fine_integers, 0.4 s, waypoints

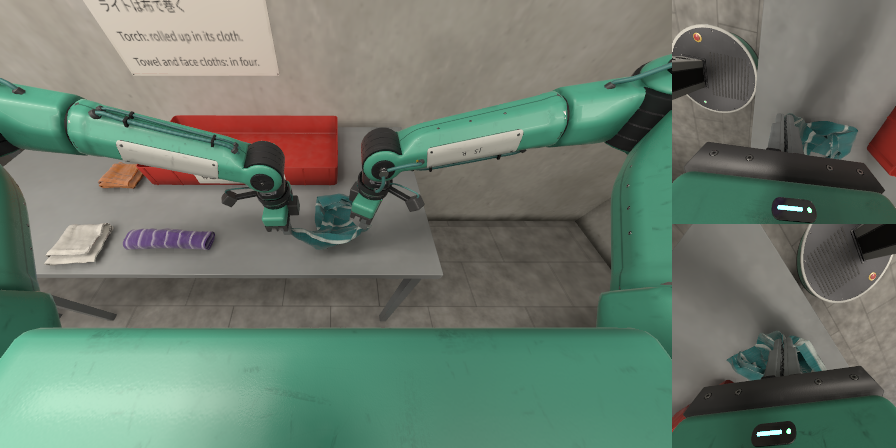R 455 -72 162, 0 4 -100, -89 45 2, 2. L 451 128 140, 1 -2 -100, 100 2 1, 2. Base. Head 0 55. Camera 128 0 627, 57 0 -82, 0 -100 0
45505,-7211,16199,-16423,26565,566,232,45074,12762,14045,21898,22236,-99,213,0,0,0,-2,9597

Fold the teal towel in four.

44101,-8274,22452,-16504,26712,282,310,43795,12025,20820,22044,22212,34,297,4,-9,-1,7,9594
